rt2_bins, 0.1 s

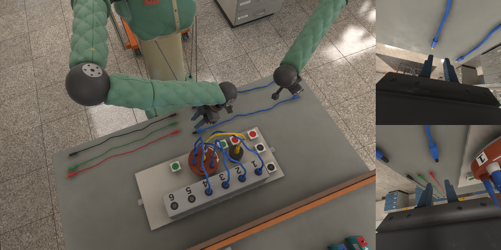R 627 -35 963, -2 -62 -78, 100 -3 0, 30. L 625 460 939, -7 55 -83, -99 -11 1, 27. Base. Camera 1082 -182 1952, -42 10 -90, 35 93 -6

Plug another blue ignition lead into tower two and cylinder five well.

0 129 133 121 122 128 129 184 130 131 125 137 129 123 193 128 128 128
